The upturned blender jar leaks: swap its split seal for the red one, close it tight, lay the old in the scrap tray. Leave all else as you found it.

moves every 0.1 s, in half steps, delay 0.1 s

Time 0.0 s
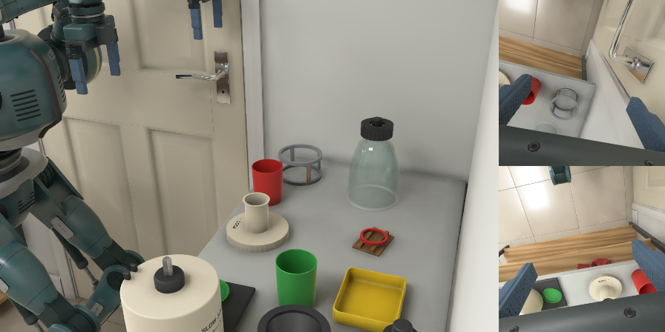C527 R416589526500600500534500594110e370548469 L469581594501600500534500594110e395536583

hold
B503499501
B509495503
B518490505
B527486508
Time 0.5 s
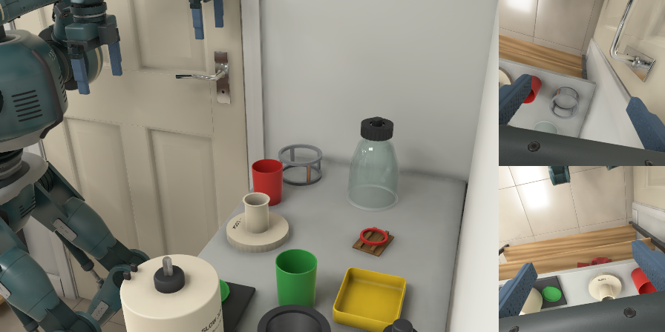C527 R418589525500600500534500594110e371548468 L470581593501600500533500594110e396536582

B536482511
B543478513
B549475515
B553473516
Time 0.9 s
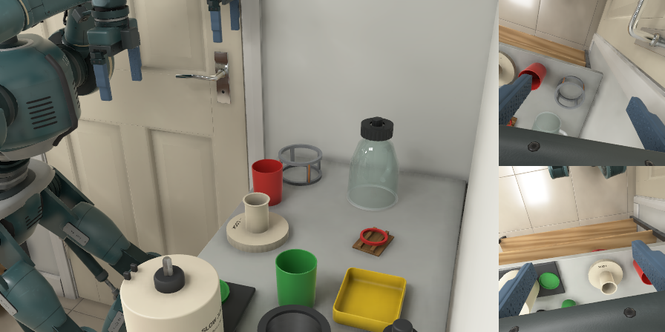C527 R432589514500600500530500595110e386548456 L483581584501600500530500595110e407536572

B556472517
B558470518
B560470518
B558471517
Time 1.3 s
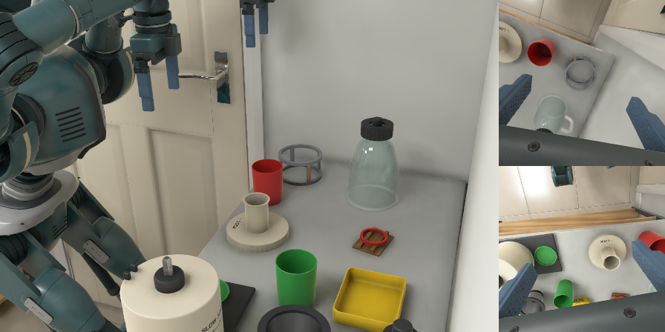C527 R455589498500600500525500597110e412548439 L502581571501600500525500597110e426536555

B555472517
B551474516
B547476514
B540480512
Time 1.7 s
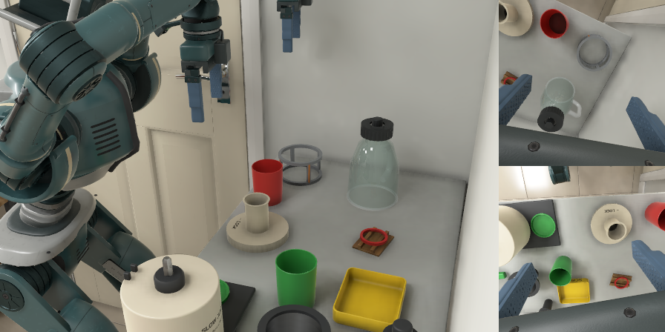C527 R478589484500600501520500598110e438548422 L520581559501600500520500598110e447536539

B533483510
B525487508
B516492505
hold
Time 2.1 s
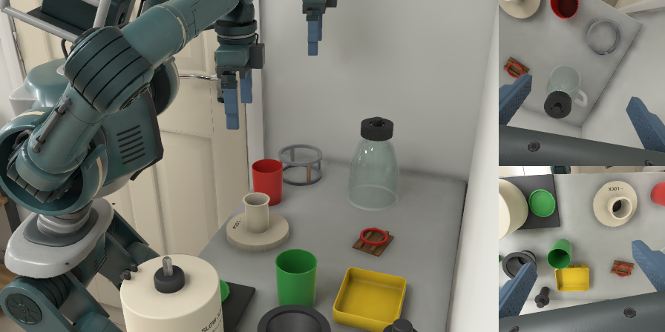C527 R491590477499600501517499599110e454548413 L531582553501600500517500599110e459536530

hold
hold
hold
hold
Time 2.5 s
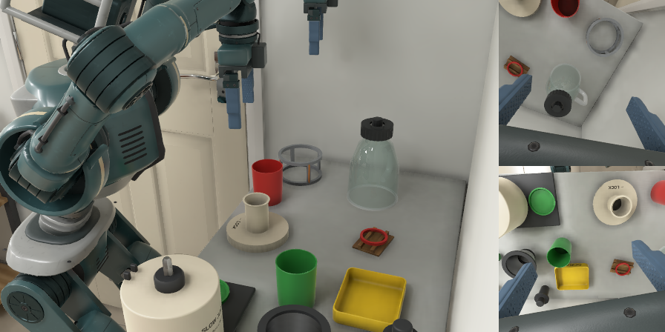C527 R491589477500600500517500599110e456548412 L531581553501600500517500599110e461536530

hold
hold
R504502504502504498484 L500504498498512500460
R511504509502512498500 L502510498496528498460
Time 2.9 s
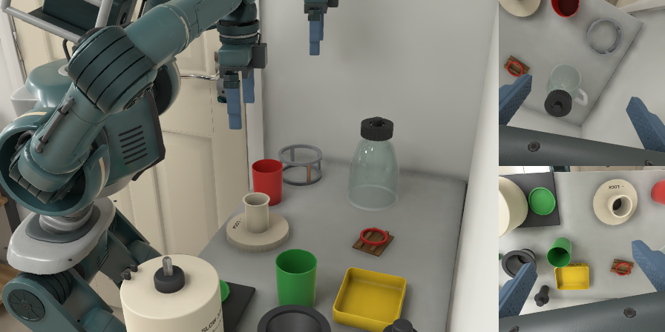C527 R491589477500600501518499598110e456548412 L532581553501600500518500598110e461536530

R520508518504522496500 L504520496492552497460
R531512529507532491500 L503528494487574495460e498490518
R542516536509542489500 L503532492485590491460e503496510
R550518544513550489500 L503534490485598487460e505500506
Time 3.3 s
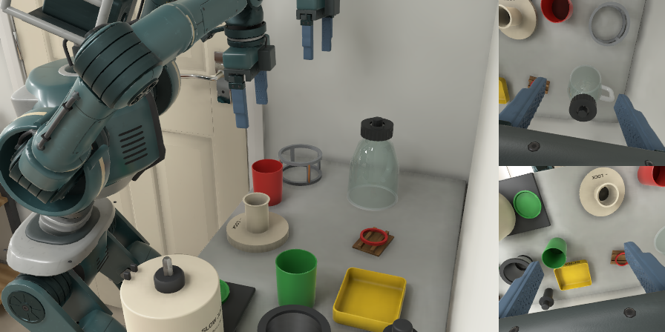C527 R497592482505600504537494593094e457547415 L532586552502600492560505580075e460534532

R555522549517556488500 L503536490484602483467e505498512
R557522549517558488500 L503536492484602481500e509498511
R557520549519558490500 L501536492486602477500e511500509
R557520549521558492500 L501536492485600473500e508496517
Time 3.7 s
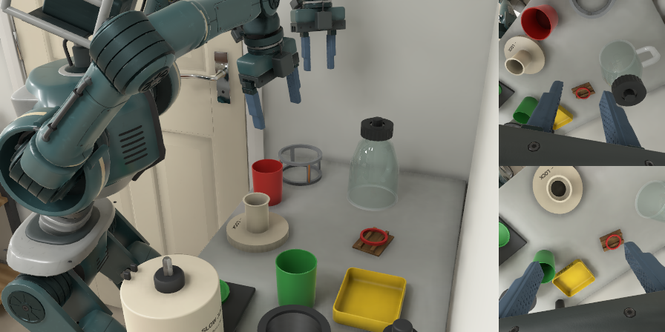C527 R509596493516598511571480568094e460545422 L533594550503598478599500514039e461534534

R557522549523558492500 L501536492485598471500e508496517
R557520551525556492500 L501534492487596467500e511500511
R557520551528556493500 L499536492489598463500e513504509
R557520549530556495500 L497536492488598461500e513504509
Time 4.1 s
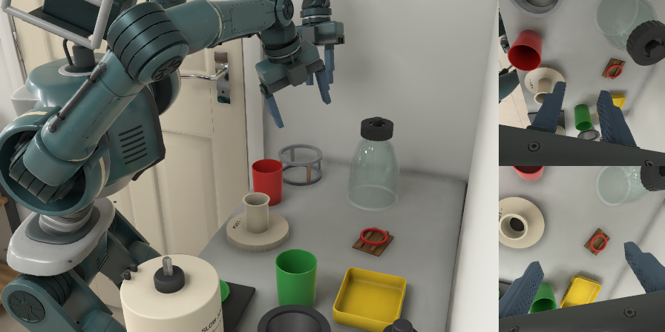C527 R522601504528594519591467526094e464545431 L533602548505594466580476445037e464533537

R557520549530554497500 L497534492488596459500e515504509
R557520551532554497500 L495534492488594455500e515504509
R555520551534552499500 L493534495489590451500e515506509
R555520549534552501500 L493534495489588449500e515506509
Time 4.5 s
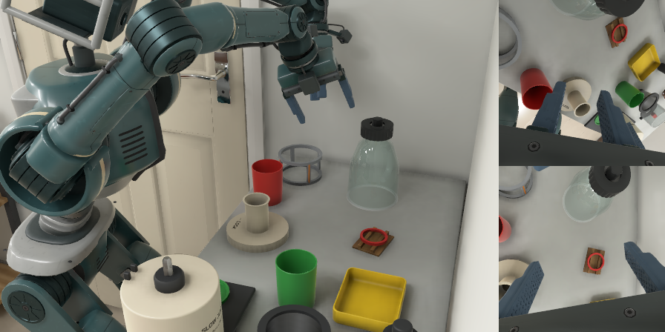C527 R535605515539588526591465479094e467546441 L532610546506589454513454412037e467534540

R555520549536552501500 L491534495491590447500e517506510
R555518549538550500500 L489534495491588443500e517506512
R553518547538546502500 L487532495490584441500e515506513
R550518546537544505500 L486530495490582439500e517506514
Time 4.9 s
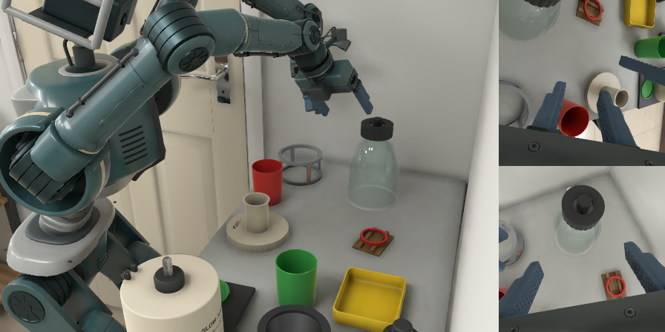C527 R547609526550581532575478438094e471549452 L530618545507582444439459432037e470536542

R544514540532536503500e517528535 L486528497492576438500e517506514
R533512531526528502500e518528520 L486524497493566444500e515506513
R522508520518518502500e513522511 L488516497496548460500e511504511
R513504513512510501500e509514505 L492510499498530474500e507502507
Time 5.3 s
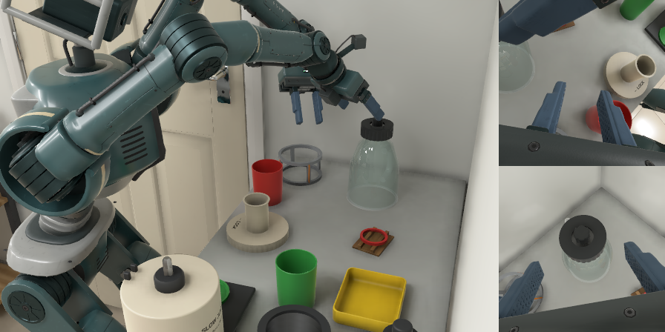C527 R556613533556575536557497418094e475555460 L527624544508576435403492478037e474537545

R507502505506506499500e504506502 L498504500499512486500e502502504
L500500500
L500498500500500500500
hold
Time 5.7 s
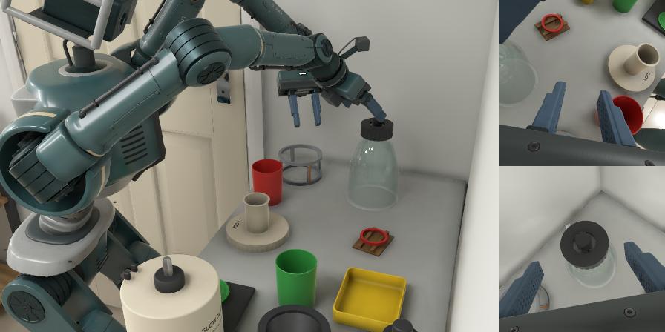C527 R557613535557573537554500416094e476557461 L527625544510574434401501486037e475537546

R500502500500500500490
R504510502
R513522505e514524503
R525540512500498500500e529548505
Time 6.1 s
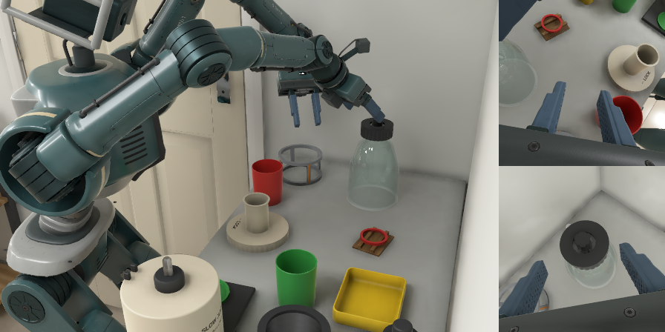C527 R558614535558573537554500416084e476557461 L527624544509574434401500487037e475537546

R532554517e533566511
R532552517e528564518
R528540518e520556522
R521526514e512542519
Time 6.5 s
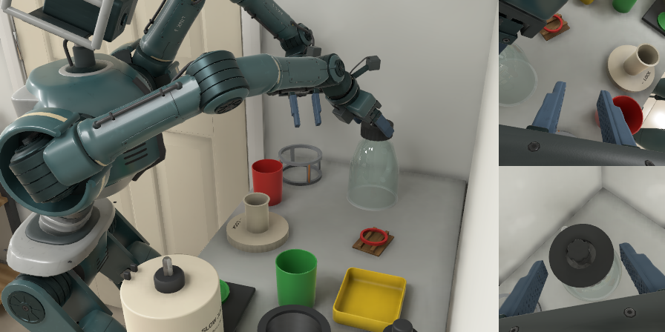C527 R565625538557573537555500416084e483570463 L527624544509574434401500486037e475537546

R513516509e507528511
R506508501e504512504
Re502502502
R500500500
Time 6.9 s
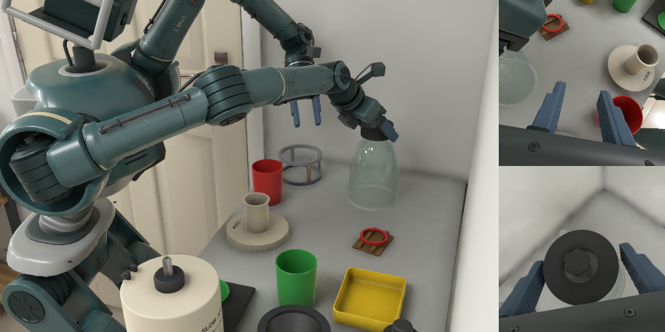C527 R567628540557573537555500416084e485577466 L527624544509574434401500486037e475537546

R500500500500500500460
R500500500500500500460
R500500500500500500460
R500500500500500500460
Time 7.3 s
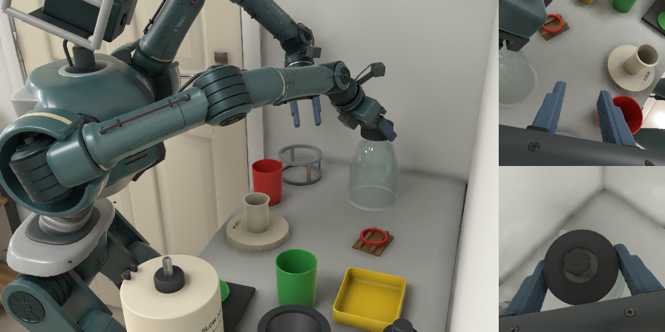C527 R567628540557573537555500416072e485577466 L527624544509574434401500486037e474537546

R500500500500500500490
R500500500500500500490
R500500500500500500490
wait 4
R500492500
R498484498
R483478490500492500500
R468476479500482498500
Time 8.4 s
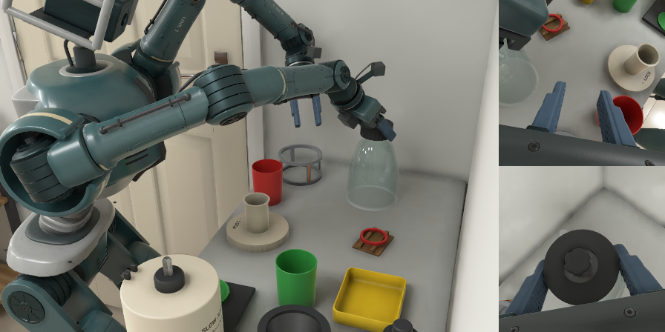C527 R566628540556574537555500417071e484576466 L527625544509574434401500486037e474537546

R459482470502474498500
R451484468502468498500
R449486469502466498500
R449488471502466498500 L498500500
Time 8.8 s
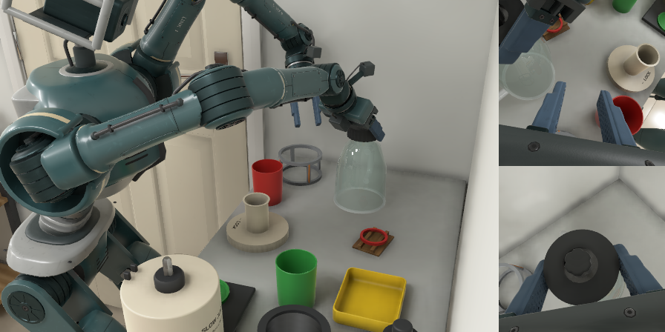C527 R557626533547574548572500430071e485572451 L527625544509574434401500487037e474537546

R449492471502466500500
R449494471502468500500
R447492471502468500500
R447492471502466500500
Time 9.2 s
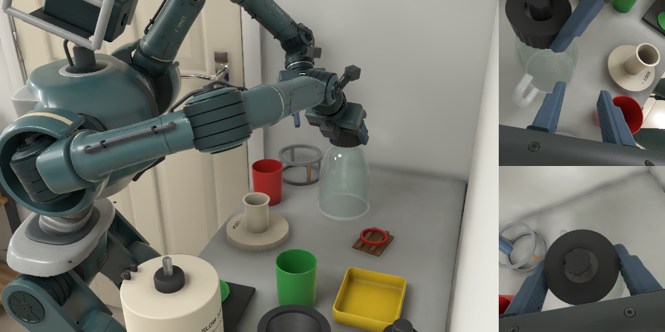C527 R545625527533574558587500451071e484575436 L527625544509574434401500486037e475537546

R449492471502468498500
R451494472502472498500
R468500483502482500500
R483506494
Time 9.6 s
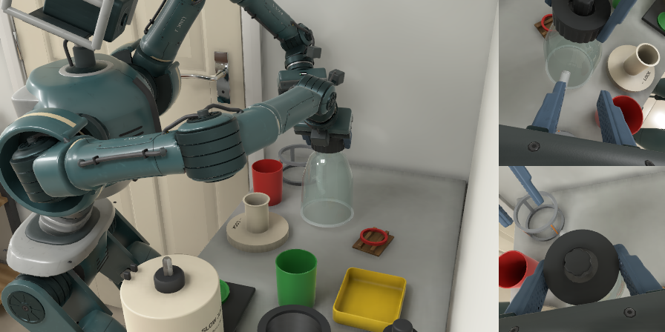C527 R535625520520574564596499471071e482580424 L527625544509574434401500486037e475537546

R494502499
hold
R500494498504500500500
hold
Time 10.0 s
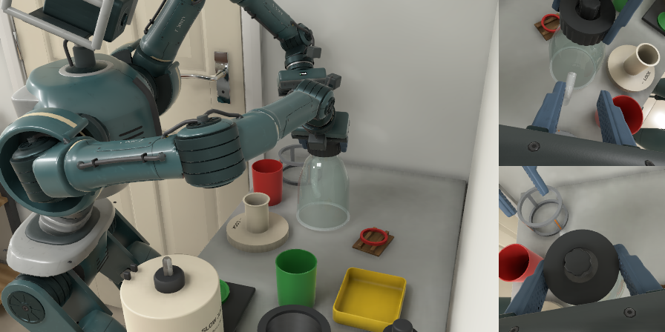C527 R534627520519574565596500473071e482581422 L527625544509574434401500486037e475537546

hold
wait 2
R498492500
hold
hold
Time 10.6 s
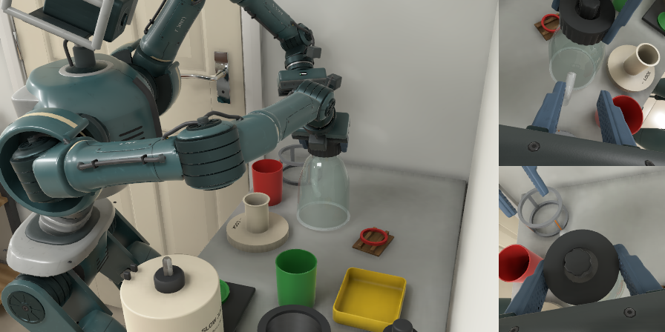C527 R534627520519573565596500473071e482582422 L527625544509574434401500486037e475537546

hold
hold
R498498500
R498502500
R498504498
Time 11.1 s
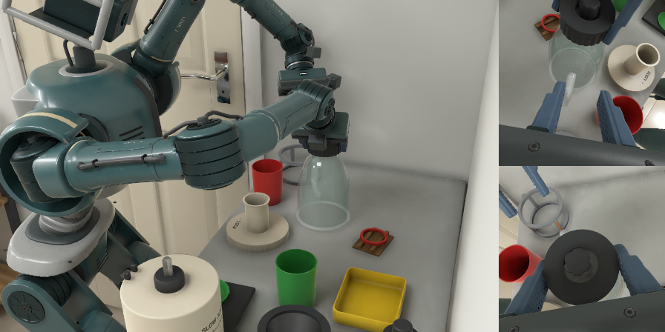C527 R534627520519573565596500473071e482582422 L527625544509574434401500486037e475537546

R500504498
R500504498
R498504500
R498496500
hold
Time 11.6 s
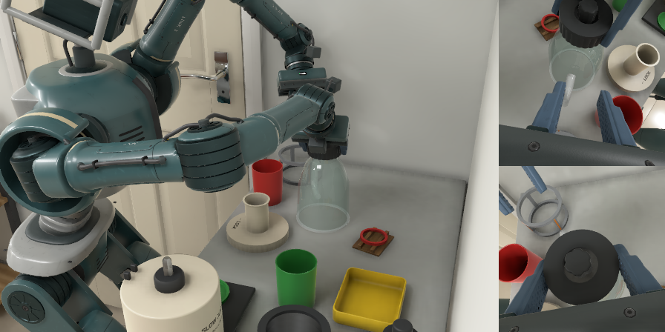C527 R534628520519573566596500473071e482583422 L527625544509574434401500486037e475537546

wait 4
R498500502500500500521
hold
hold
R500502498
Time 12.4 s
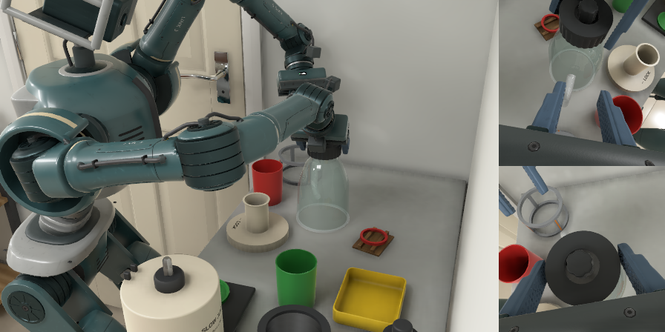C527 R533628521519573566596500473085e482582422 L527625544509574434401500486037e475537546

hold
hold
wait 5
R502502498
hold
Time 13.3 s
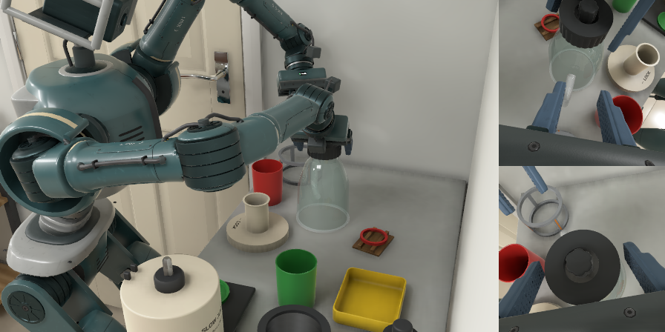C527 R534628520519573566596500473092e482582422 L527625544509574434401500486037e475537546

hold
R500500500498504500506
R502500500492522503500 L500504500
R502498502486542505500 L502508502
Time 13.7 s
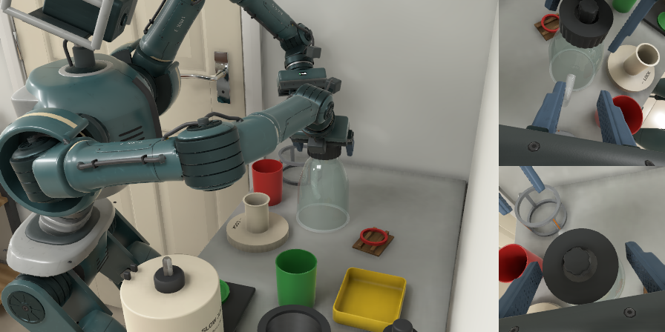C527 R534629520521574564595500469098e482582422 L527625544509574434401500486037e475537546

R504498500481560510500 L502514502
R506500495477572516500 L502518502
R505500493480582520500 L504526504e520516498
R505500491482590524500 L507536505e528522497
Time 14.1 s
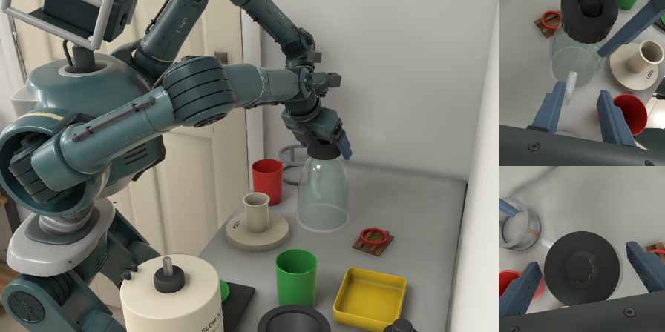C527 R535629520538585537570500429098e479563434 L527628545509574434401500487037e476538546

R501500492484592528500 L507540505e530524501
R499498492489592531500 L507540505e528524503
R497498494495592531500 L506536503e524522504
R496500496501592530488e513534555 L506530503e520518502
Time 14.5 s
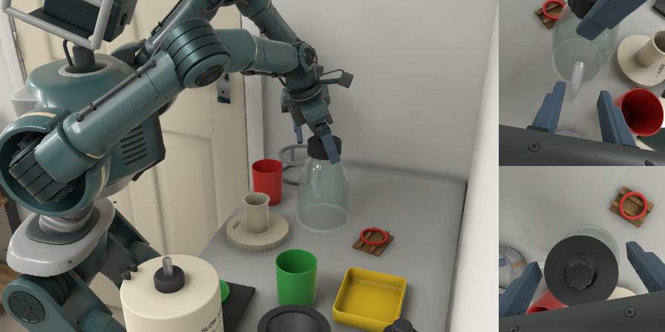C527 R535628518531595502507500400098e476556456 L529637546509574434401500487037e483543546

R492500499507590531500 L504520502e514516497
R492500499513590529500e522546518 L502512502e509514491
R494498501514578523500e518538504 Le507508489
R496500500512560517500
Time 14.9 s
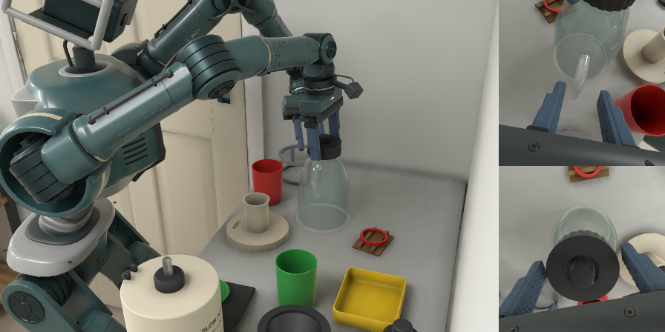C527 R533628518507600496442500419086e480564465 L529641546509574434401500487037e486547546

R496500502507536509500
hold
R500500500502502500500
hold
